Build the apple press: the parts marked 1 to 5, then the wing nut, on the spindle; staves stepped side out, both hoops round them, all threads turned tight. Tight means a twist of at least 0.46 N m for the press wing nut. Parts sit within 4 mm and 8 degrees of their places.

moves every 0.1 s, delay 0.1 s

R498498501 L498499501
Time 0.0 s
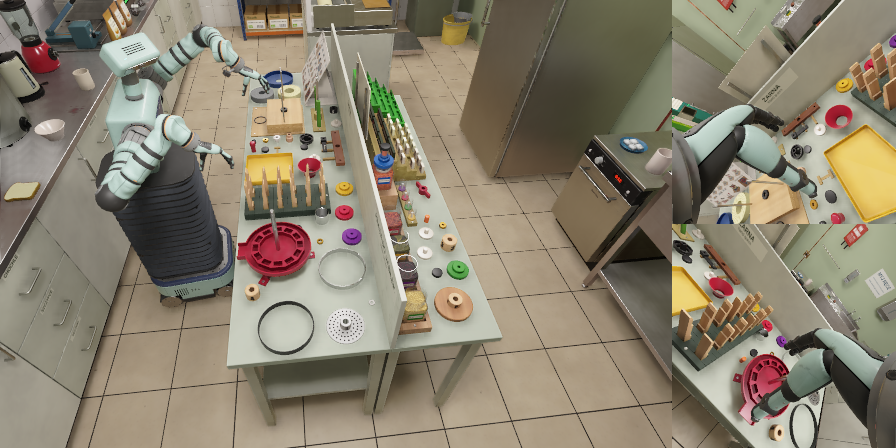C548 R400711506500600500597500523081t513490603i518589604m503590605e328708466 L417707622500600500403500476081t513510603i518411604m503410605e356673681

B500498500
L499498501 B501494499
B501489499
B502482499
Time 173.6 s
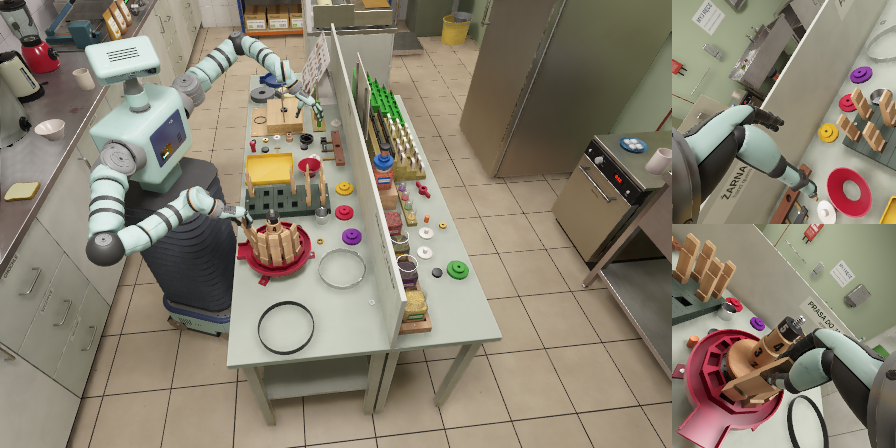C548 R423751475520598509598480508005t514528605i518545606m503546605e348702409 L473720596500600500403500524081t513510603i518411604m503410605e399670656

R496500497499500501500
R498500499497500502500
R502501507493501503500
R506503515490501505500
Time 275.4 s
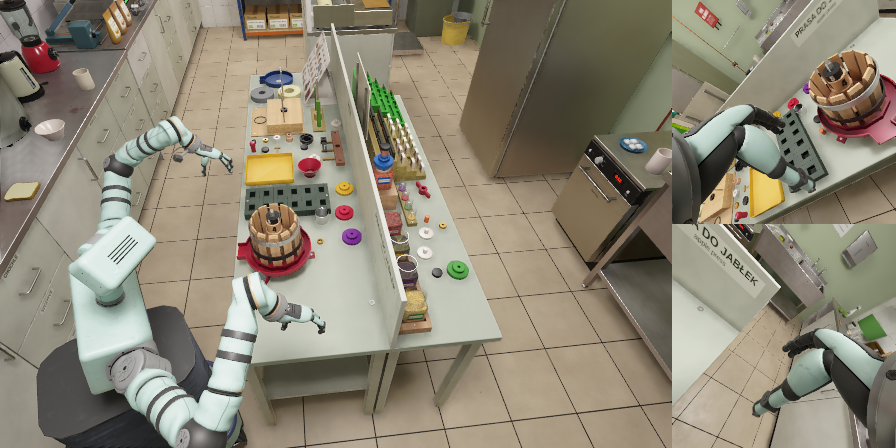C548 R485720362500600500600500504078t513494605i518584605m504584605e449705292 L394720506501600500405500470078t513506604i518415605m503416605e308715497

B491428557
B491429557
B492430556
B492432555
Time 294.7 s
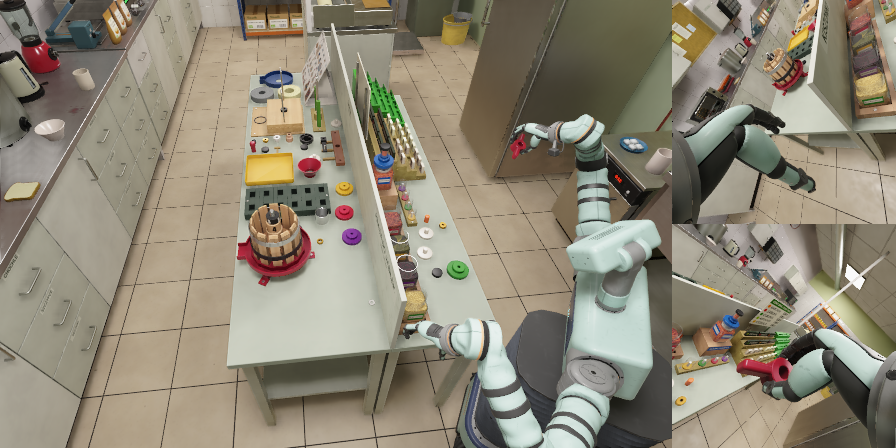C548 R651685501482594529451466580031t514516604i518559605m503560605e720700495 L553720354500600500573500431078t513506604i518415605m503416605e594715282

B501567423
Rt500522494m501492497 B501569421
B500569420
B500569420
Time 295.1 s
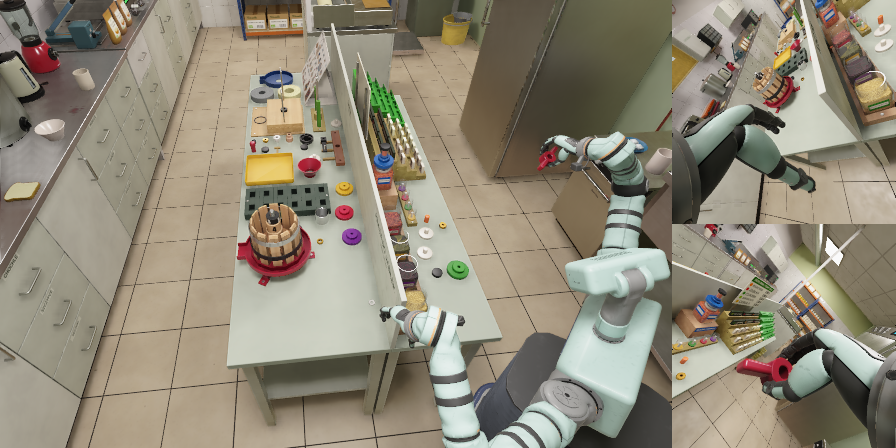C548 R667685483490594533471466589031t514516604i518559605m503560605e734700461 L538720365500600500554500416078t513506604i518415605m503416605e560715285

B501568422
B501566424
B500562427
B500558432
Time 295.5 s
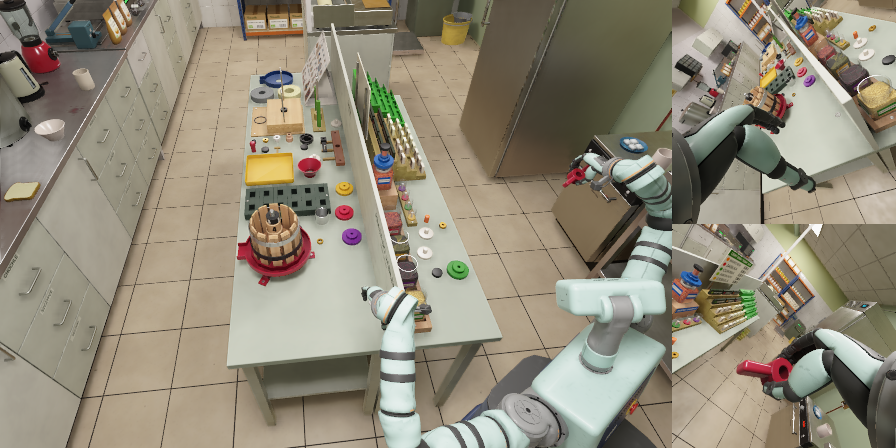C548 R680685463498594534493466594031t514516604i518559605m503560605e739700426 L525720378500600500533500405078t513506604i518415605m503416605e529715296

B500554438
B500548445
B499541452
B499535460
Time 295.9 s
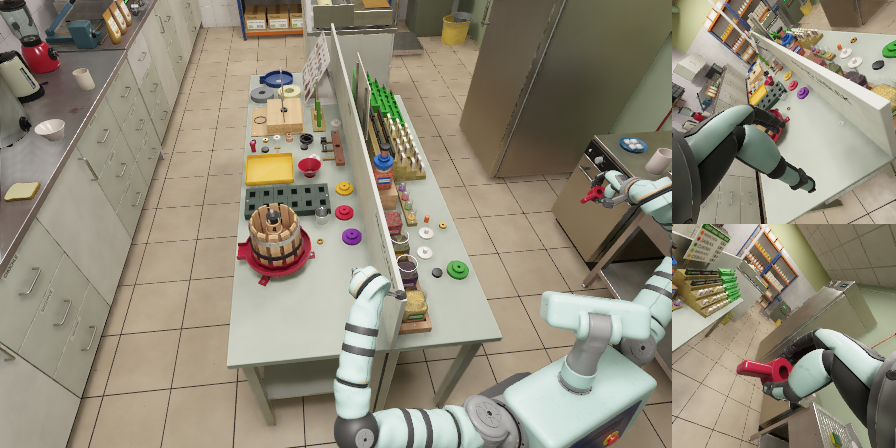C548 R685685446504594534511466593031t514516604i518559605m503560605e737700400 L518720391501600500515500401078t513506604i518415605m503416605e508715308

B499527469
B499519478
B499511486
B500505495
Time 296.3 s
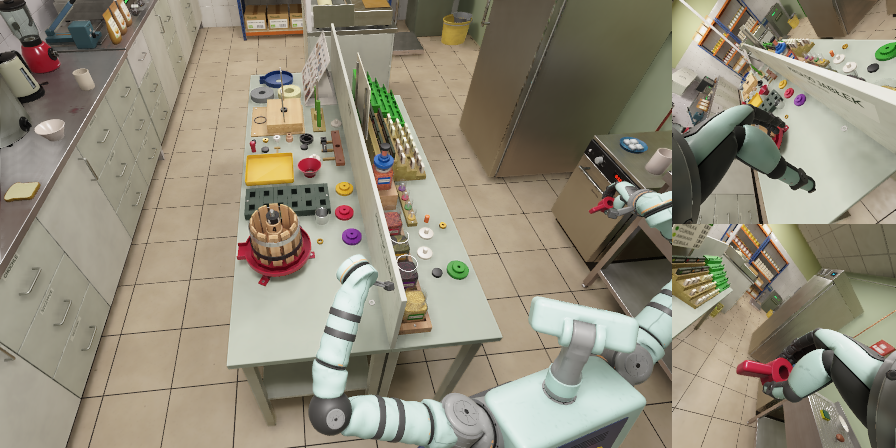C548 R687685437507594534519466592031t514516604i518559605m503560605e736700389 L516720397501600500506500400078t513506604i518415605m503416605e500715314

B501504500
B503508501
B505514500
B506520500
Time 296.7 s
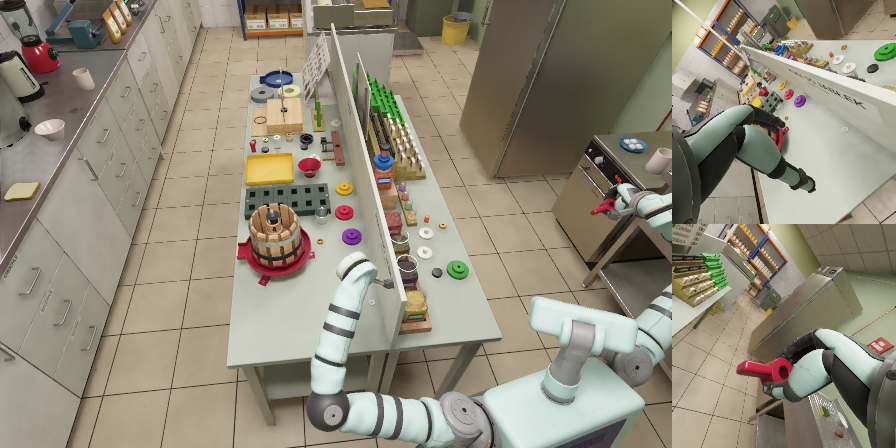C548 R686685437507594534519466592031t514516604i518559605m503560605e732700389 L515719398500600500506500400078t513506604i518415605m503416605e496715314

B507526500
B509531500
B511536500
B512541500
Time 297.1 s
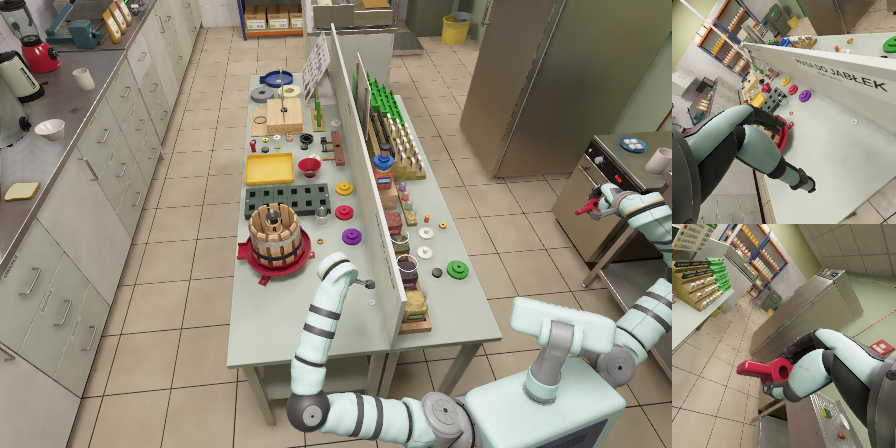C548 R675685437507594534519466592031t514516604i518559605m503560605e722700389 L503720397500600500506500400078t513506604i518415605m503416605e486715314

B513545500
R497497498 B514549500
B515553500
B516556500
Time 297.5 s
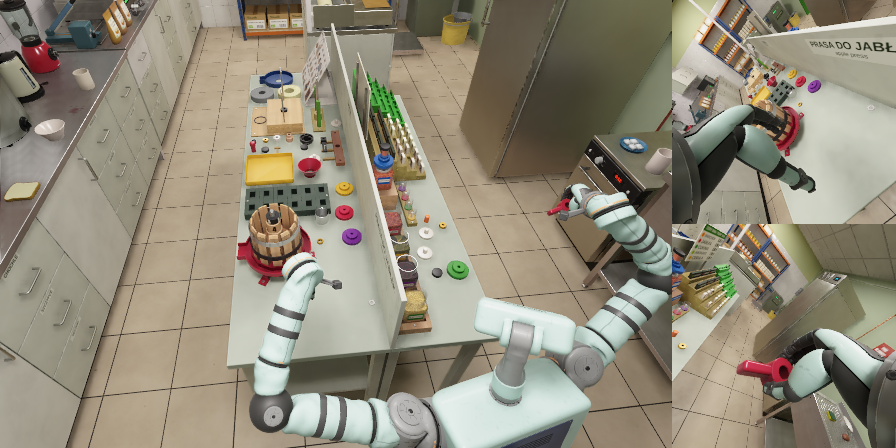C548 R652685436507594533519466592031t514516604i518559605m503560605e696700388 L480720397500600500506500400078t513506604i518415605m503416605e460715313

Rt500522494i499487496 B518560500
B519563500
B519565500
B519566500
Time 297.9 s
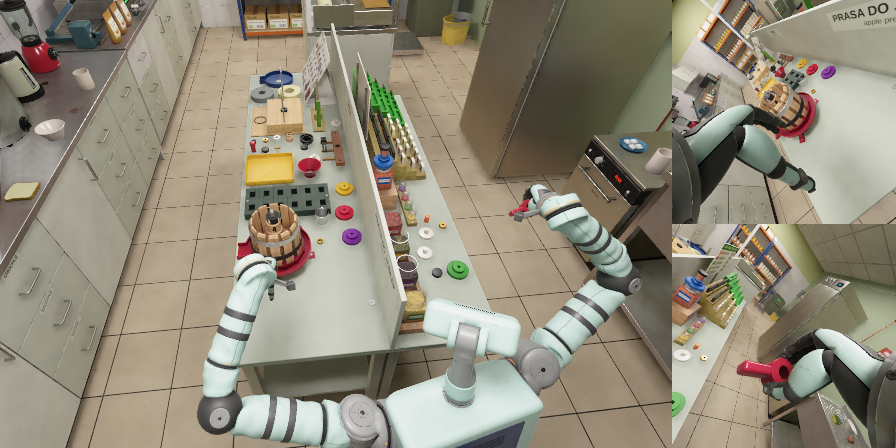C548 R623685435507594533519466592031t513516604i517559605m503560605e667700387 L452720396500600500506500400078t513506604i518415605m503416605e431715312

B520568500
B520569500
B520570500
B520570501
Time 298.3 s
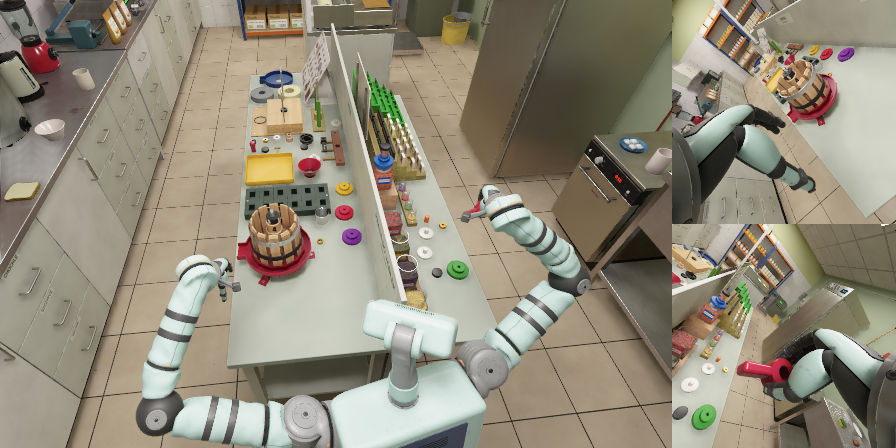C548 R592685434507594534519466592031t513516604i517559605m503560605e635700386 L421720395500600500506500400078t513506604i518415605m503416605e400715311

B520570501
B520569500
B520568500
B519566500
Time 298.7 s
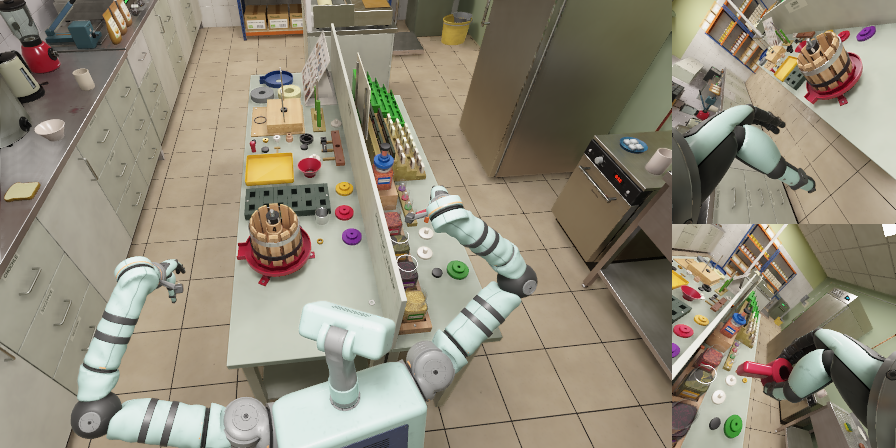C548 R559685433507594534519466592031t513516604i517559605m503560605e603700385 L388720393500600500506500400078t513506604i518415605m503416605e368715309

B519563500
B518561500
B517558500
B516555500
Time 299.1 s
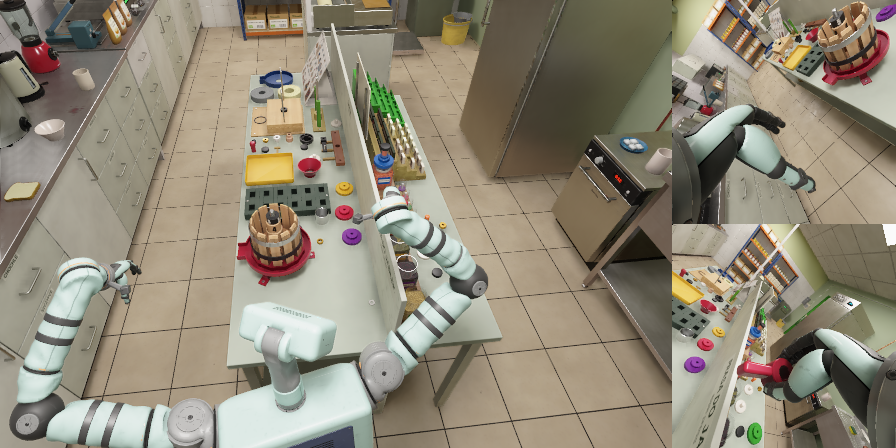C548 R530685432507594534519466592031t513516604i517559605m503560605e575700384 L359720392500600500506500400078t513506604i518415605m503416605e340715309

B515552500
B514548500
B513543500
B511538500
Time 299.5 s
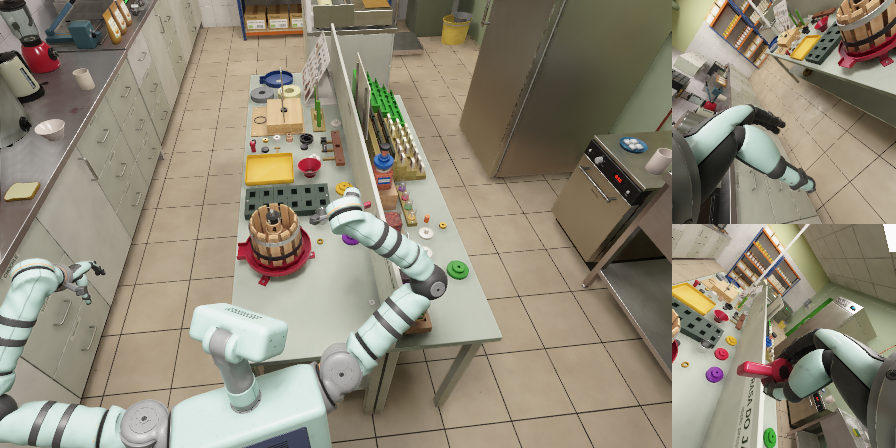C548 R507685431507594534519466592031t513516604i517559605m503560605e553700383 L336720391501600500506500400078t513506604i518415605m503416605e317715308

B509533500
B508528500
B507523500
B505518500
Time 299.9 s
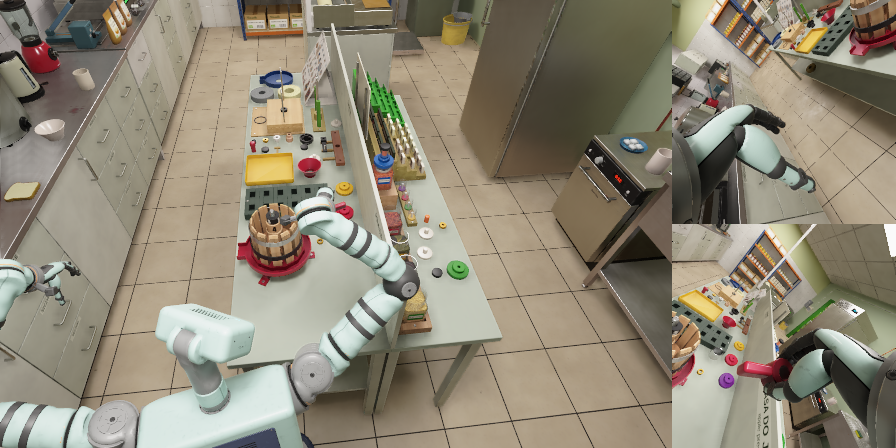C548 R493685430507594534519466592031t513516604i517559605m503560605e540700383 L321720391501600500506500400078t513506604i518415605m503416605e304715307

B504513500
B502507500
hold
hold
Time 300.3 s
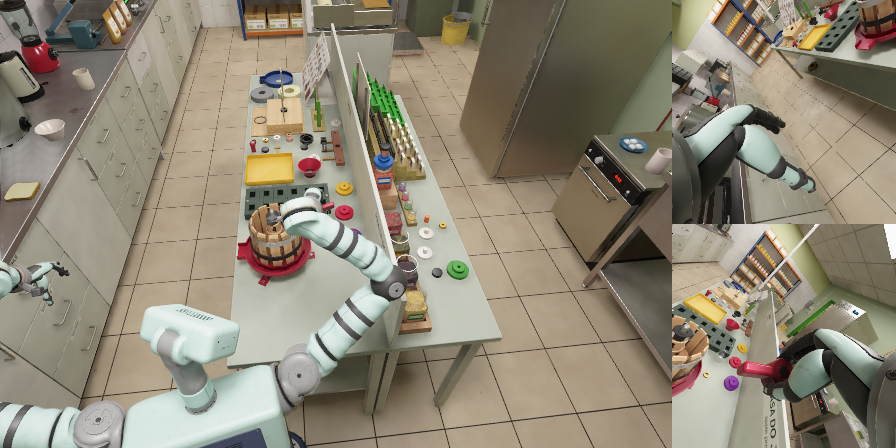C548 R487685430507594534519466592031t513516604i517559605m503560605e536700383 L316720391501600500506500400078t513506604i518415605m503416605e300715307

hold
hold
hold
R492503506499497500500
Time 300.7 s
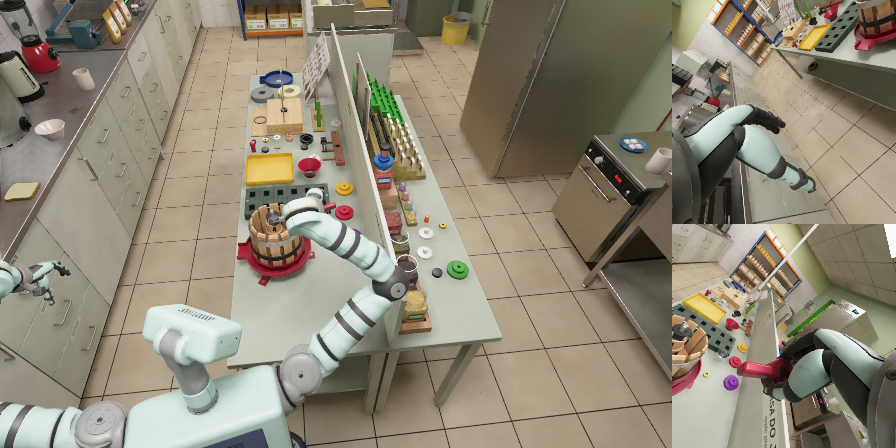C548 R488685430507594534519466592031t513516604i517559605m503560605e536700383 L317720391500600500506500400078t513506604i518415605m503416605e300715307

R487509515498493500500
R482515524497489500500
R478519530495486500500
R476520531495484500500
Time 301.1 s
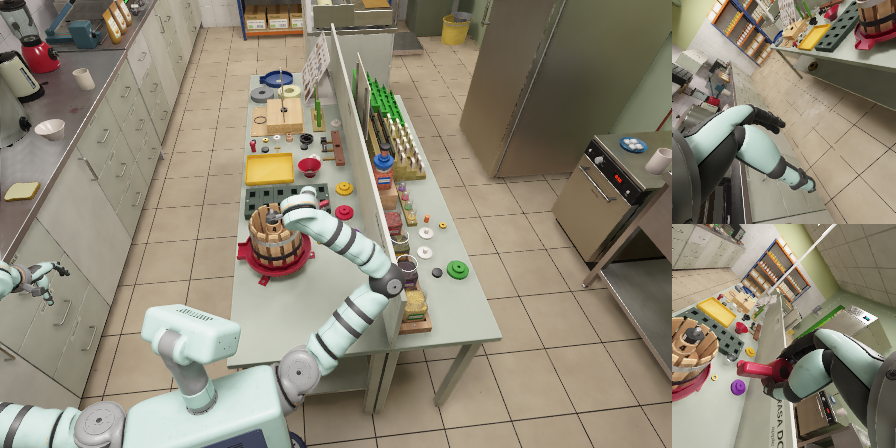C548 R481691439503595530507470595031t513516604i517559605m503560605e533704389 L317720391500600500506500400078t513506604i518415605m503416605e300715307

R476519529495483500500
R477518527495482500500
R477517526495482499500
R478516525495483499500
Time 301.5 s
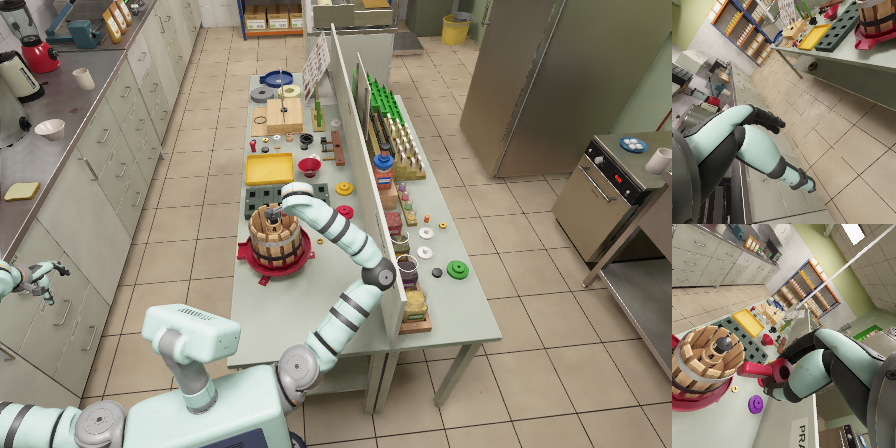C548 R470700452498598521482478596031t512516604i517559605m503560605e528709397 L317720391500600500506500400078t513506604i518415605m503416605e300715307

R479516525495483498500
R478517525496482498500
R478518525496482498500
R478519525496483497500
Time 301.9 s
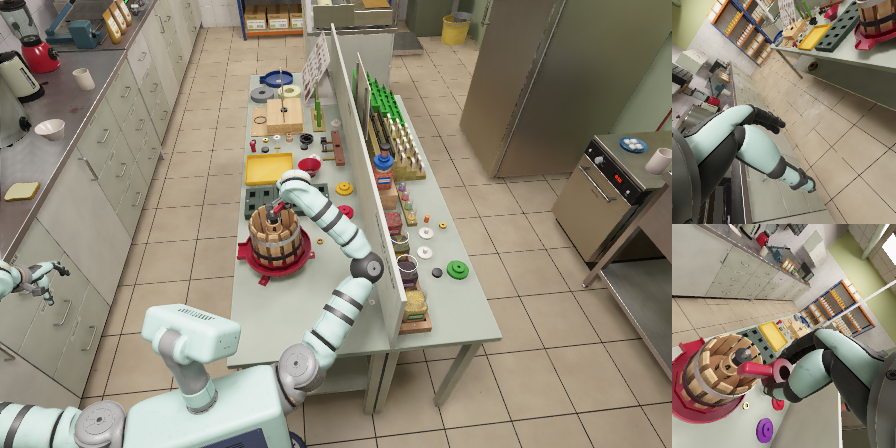C548 R460709463496599513457487589031t512516604i517559605m503560605e520714405 L317720391500600500506500400078t513506604i518415605m503416605e300715307

R478521526496483497500
R477523527496483497500
R477526527496483496500
R482526521498486496500
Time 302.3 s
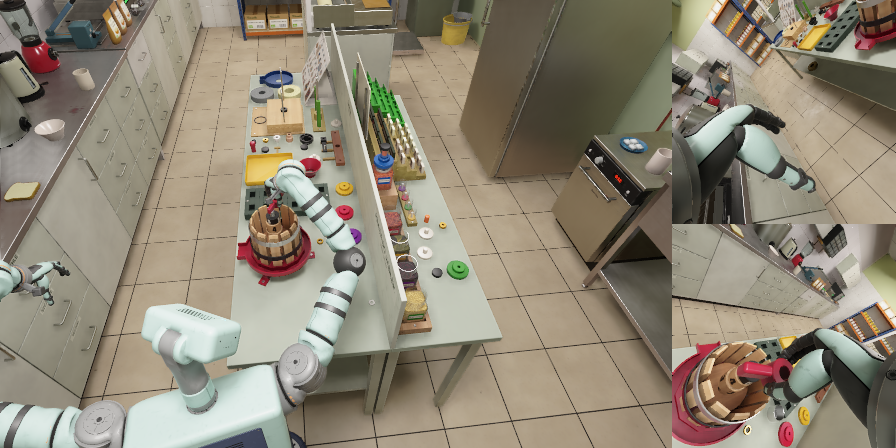C548 R450720475499600505435496576031t512516604i517559605m503560605e506719413 L317720391500600500506500400078t513506604i518415605m503416605e300715307

R488524514499490497500
R494516506500494499500
R498506500500497500500
R501500498
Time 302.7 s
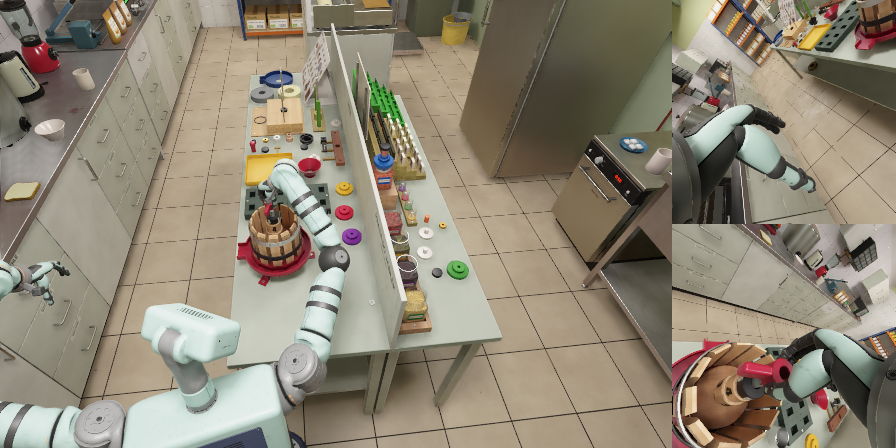C548 R445729481502600503425500566031t512516604i517559605m503560605e502723416 L317720391500600500506500400078t513506604i518415605m503416605e300715307

hold
Rt503523494i500487497m500491496
hold
hold
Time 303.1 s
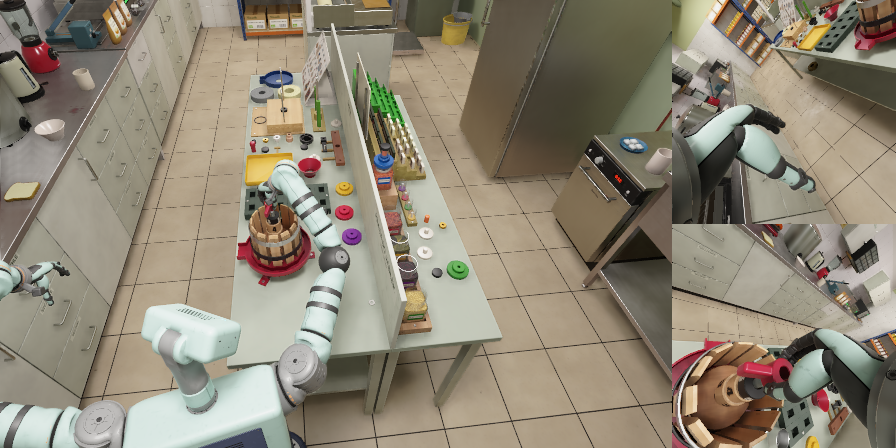C548 R445730481502600503425500566031t513516604i517559605m503560605e502723416 L317720391500600500506500400078t513506604i518415605m503416605e300715307

hold
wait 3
R501497499
hold
hold
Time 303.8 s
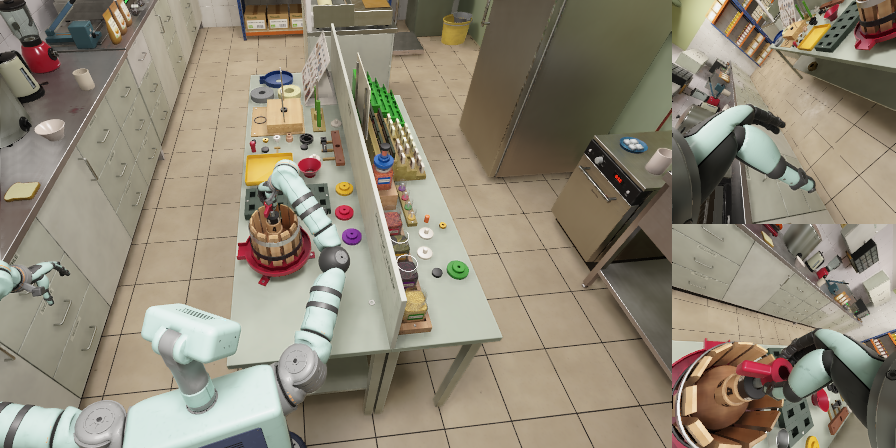C548 R446729481502600503425500566031t514516604i518559605m502559604e501723416 L317720391500600500506500400078t513506604i518415605m503416605e300715307

R501498498t500523494m501492497
hold
R501499498
R502502499498500501500
R502505499497500502500
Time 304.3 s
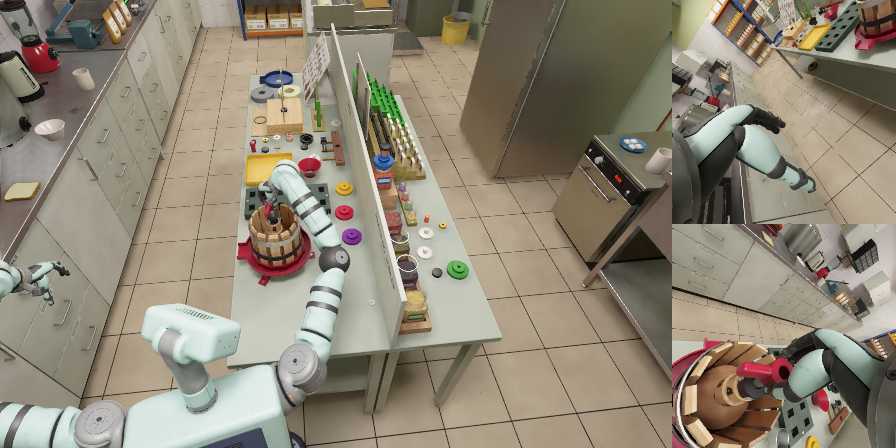C548 R446730481502600502425500566031t513516604i518559605m503560604e502724416 L317720391500600500506500400078t513506604i518415605m503416605e300715307

R502506499497500503500
R502505499
R501504498
R500502498
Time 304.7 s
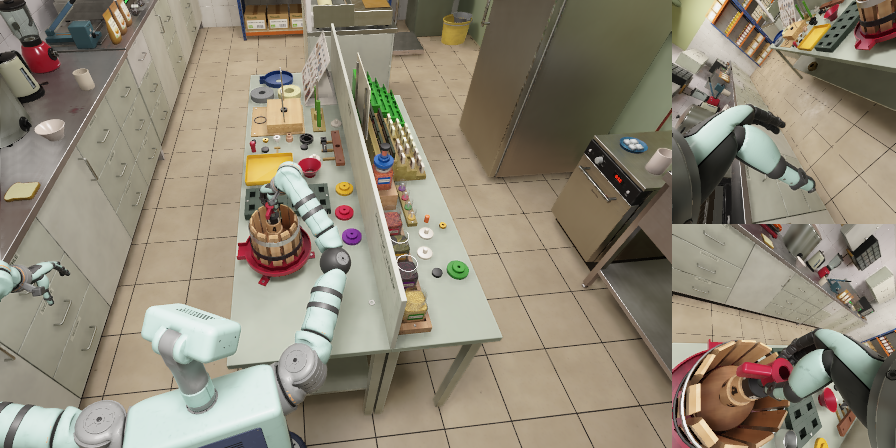C548 R446734481499600498425500566031t512516604i518559605m503560604e503726416 L317720391500600500506500400078t513506604i518415605m503416605e300715307

hold
hold
hold
R501497499500502500500
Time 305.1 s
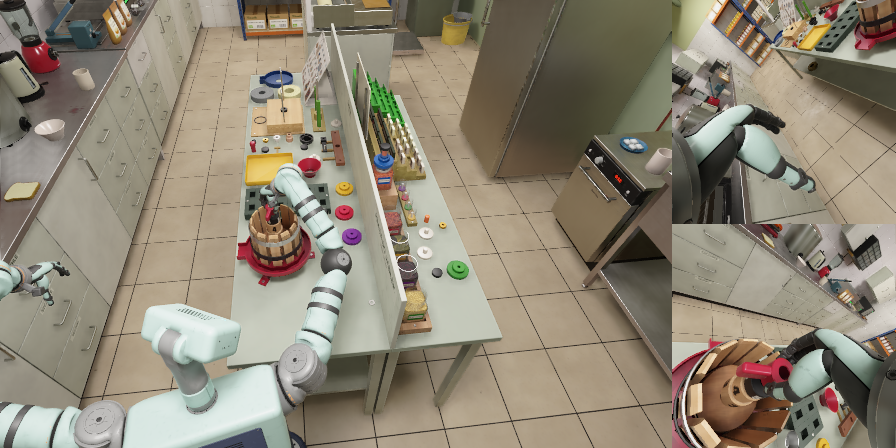C548 R446734481499600498425500566031t512516604i518559605m503560604e503726416 L317720391500600500506500400078t513506604i518415605m503416605e300715307

R501498499500508500500
R501498499500515500500
R502498499500519500500t503522494
R502498499500519500500
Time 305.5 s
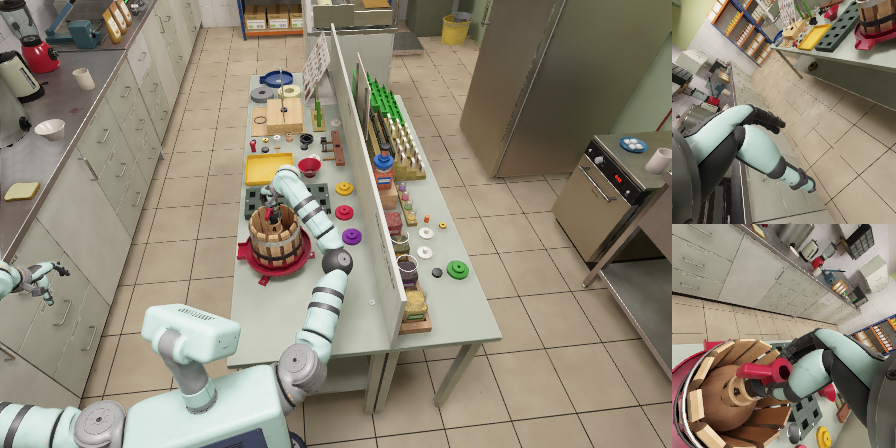C548 R446735481499600498436501577031t512516604i518559605m503560604e505725415 L317720391500600500506500400078t513506604i518415605m503416605e300715307

R502498500500519500500
R502498499500519500500
R502498499500519500500
R502499499500519500500
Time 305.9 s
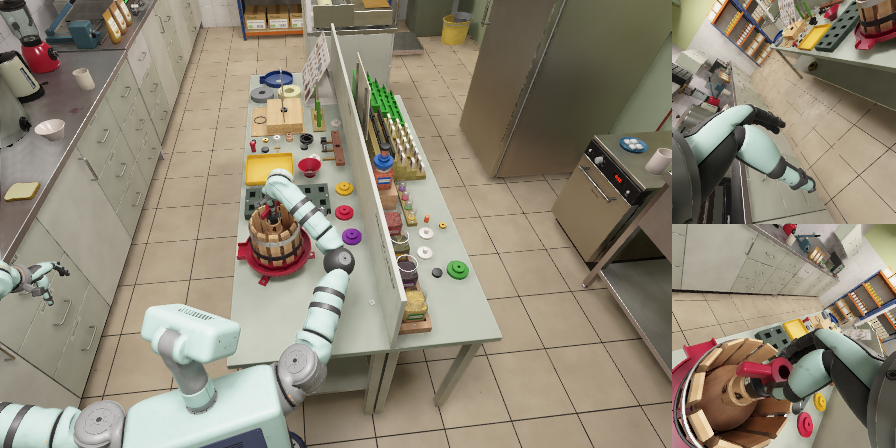C548 R446735481498600499461501592031t513516604i518559605m503560604e505723415 L317720391500600500506500400078t513506604i518415605m503416605e300715307

R502499499500519500500
R502498499500520500500
R502498499500520500500
R502498499500519500500
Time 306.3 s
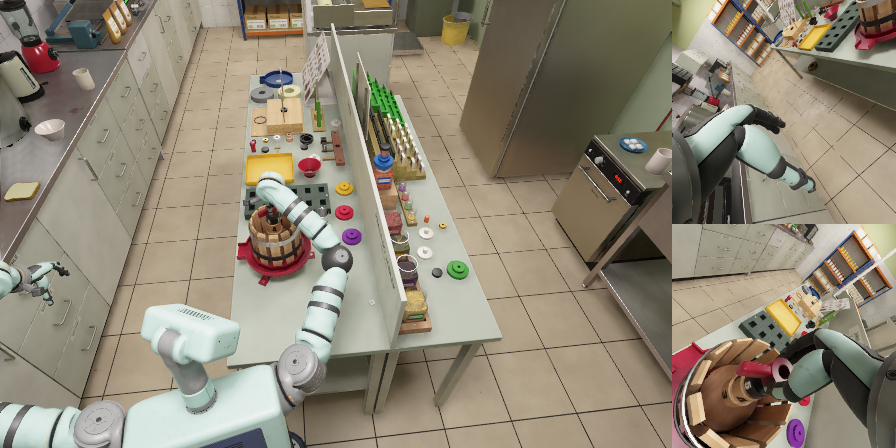C548 R446735481498600499490501599031t514516604i518559606m503560604e503720415 L316720391500600500506500400078t513506604i518415605m503416605e300715307

R502499499500519500500
R502498499500519500500
R502498499500519500500
R502499499500519500500
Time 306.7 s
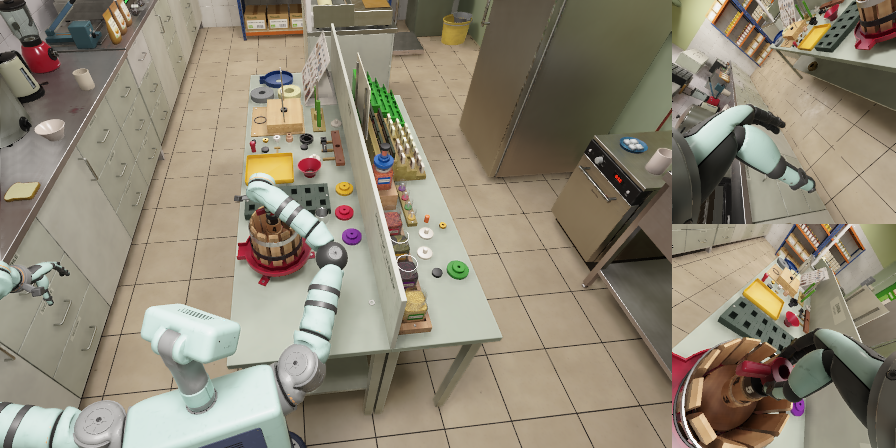C548 R446735481498600500519501598031t514516604i518559605m503560604e498717415 L316720391500600500506500400078t513506604i518415605m503416605e300715307

R503498499500519500500
R503498499500519500500
R503499499500519500500
R503499499500518500500
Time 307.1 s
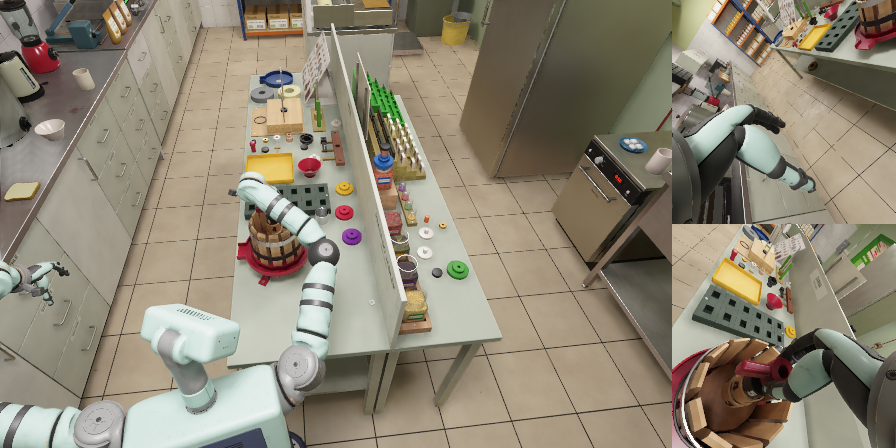C548 R446735482498600500543501590031t514516604i518559605m503560604e493714415 L316720391500600500506500400078t513506604i518415605m503416605e300715307

R502499499500511500500
hold
hold
R502499498500500500500t500517496i499490497m500494498
